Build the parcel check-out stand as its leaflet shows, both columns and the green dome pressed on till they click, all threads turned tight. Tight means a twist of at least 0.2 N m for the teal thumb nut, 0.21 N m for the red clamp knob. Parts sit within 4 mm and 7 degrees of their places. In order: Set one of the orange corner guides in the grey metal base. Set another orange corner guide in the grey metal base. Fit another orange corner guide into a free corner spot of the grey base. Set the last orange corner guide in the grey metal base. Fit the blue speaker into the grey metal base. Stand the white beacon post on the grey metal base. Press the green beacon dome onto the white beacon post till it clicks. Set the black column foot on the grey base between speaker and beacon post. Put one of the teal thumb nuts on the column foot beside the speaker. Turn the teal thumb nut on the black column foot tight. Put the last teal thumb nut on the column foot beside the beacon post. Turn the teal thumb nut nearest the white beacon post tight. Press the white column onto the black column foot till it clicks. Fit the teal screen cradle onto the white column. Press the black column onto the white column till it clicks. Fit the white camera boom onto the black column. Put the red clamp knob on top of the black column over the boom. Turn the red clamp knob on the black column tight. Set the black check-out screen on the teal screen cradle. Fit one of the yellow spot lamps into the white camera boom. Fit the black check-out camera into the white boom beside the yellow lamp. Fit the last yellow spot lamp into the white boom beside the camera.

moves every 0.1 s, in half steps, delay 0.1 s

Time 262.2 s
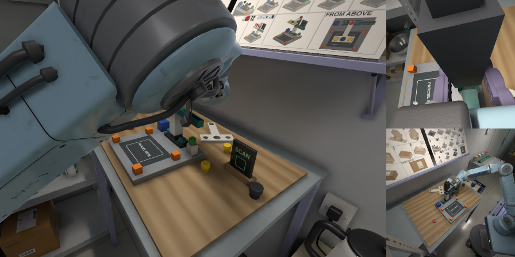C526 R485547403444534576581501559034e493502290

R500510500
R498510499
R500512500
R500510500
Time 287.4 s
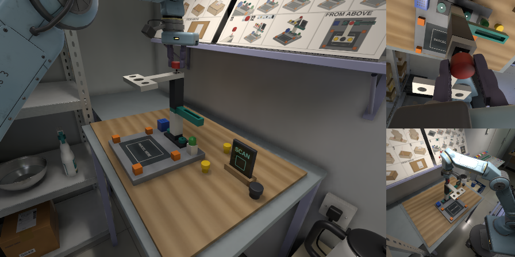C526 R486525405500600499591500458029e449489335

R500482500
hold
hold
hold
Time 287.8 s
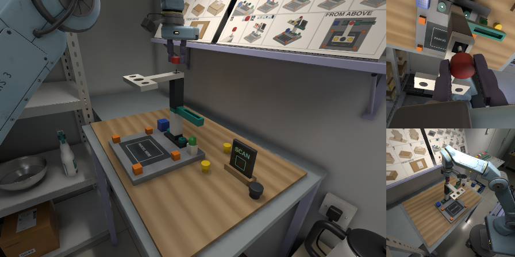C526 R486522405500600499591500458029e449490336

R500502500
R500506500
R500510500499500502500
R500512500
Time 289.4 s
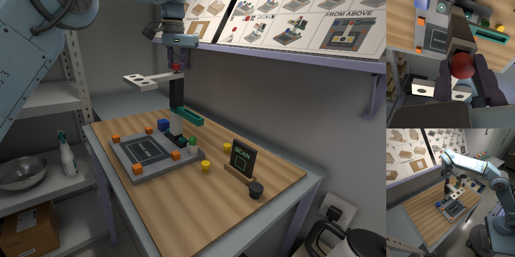C526 R486527405499600499591500458029e449489335

hold
hold
R499500502
R499498504
R501498504
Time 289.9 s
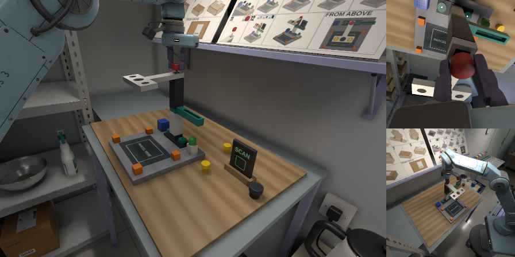C526 R486527405499600499591500458029e449489335

R502504501
R500508500
R500510500
R500512500
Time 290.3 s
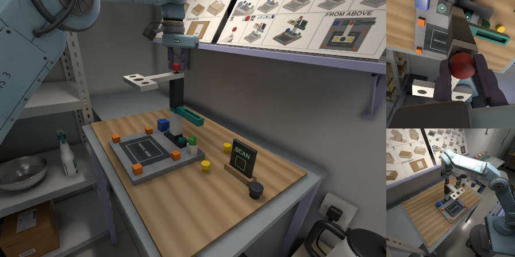C526 R486528406499600499591500458029e449490335

R500510500
hold
hold
R503502505500546500509
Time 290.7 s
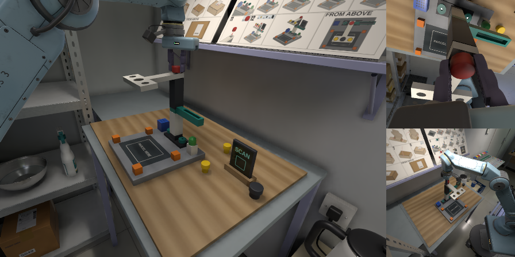C526 R487529406499600499591500458029e449489335

R505500510500592500500
R508498509500610500500
R510498508500612500500
R511498506500612500500
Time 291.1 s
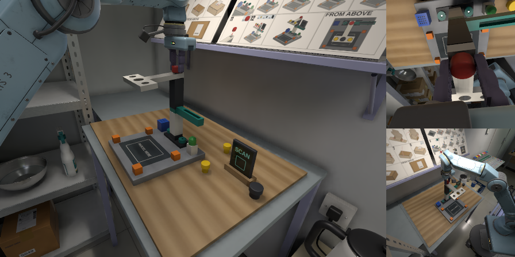C526 R488529407499600499557500418029e448491337

R511498504500610500500
R513498500500612500500
R511498497500612500500
R510498495500612500500
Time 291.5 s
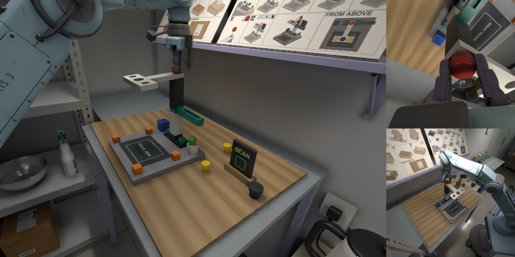C526 R491529407499600499477499403030e447494341

R508498494500610500500
R507498492500610500500
R505498491500608500500
R503498490500606500500
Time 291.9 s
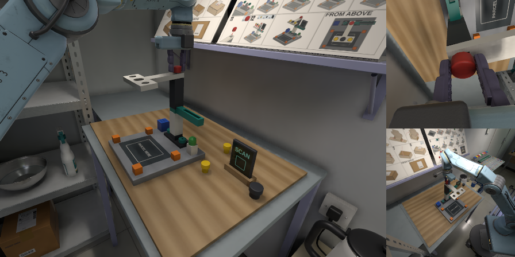C526 R493529406499600499413499452030e445494342

R501498490500606500500
R499498489500598500500
R499498496502558501500
R500498500502520501500
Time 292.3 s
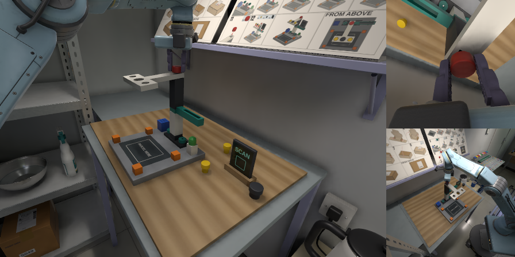C526 R493529403499600499403500526029e441493343

hold
hold
R504498508500456500510
R506498513500410500506
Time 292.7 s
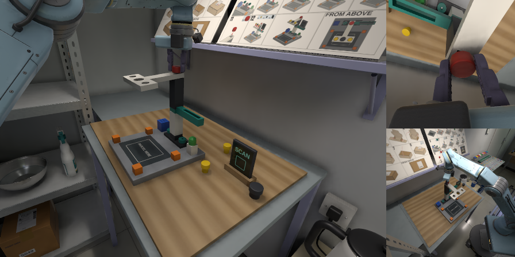C526 R493529403499600500406499534029e440492342

R505498516500392500500
R499500515500390500500
R493502515500392500500
R491502514500394500500
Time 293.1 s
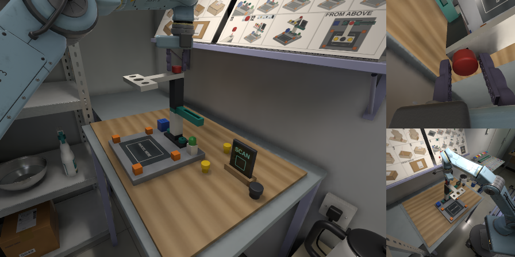C526 R494528406499600499407499462035e445494343

R490500511500394500500
R487500508500390500500
R484498505500388500500
R483500501500386500500
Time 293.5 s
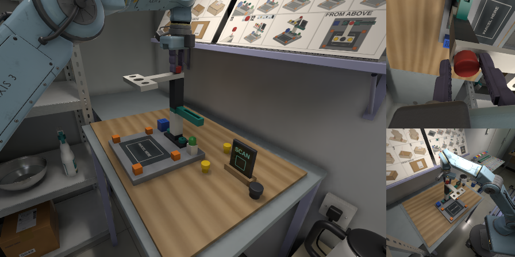C526 R491529408499600499463499407035e447495342

R484500499500386500500
R483500494500388500500
R486500491500390500500
R489498488500388500500
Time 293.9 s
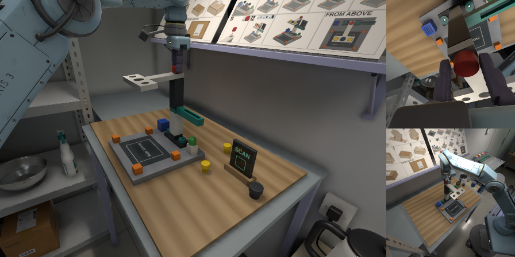C526 R488529408499600499546499411035e447492339

R489500488500388500500
R492500485500392500500
R495500484500392500500
R501500484500392500500
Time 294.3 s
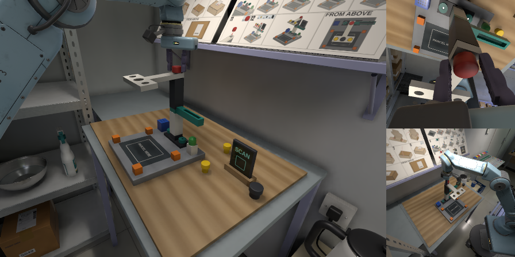C526 R485529405499600499597500474035e448488334

R503500484500392500500
R507500485500394500500
R509498486500396500500e521496480
R512500489500398500500
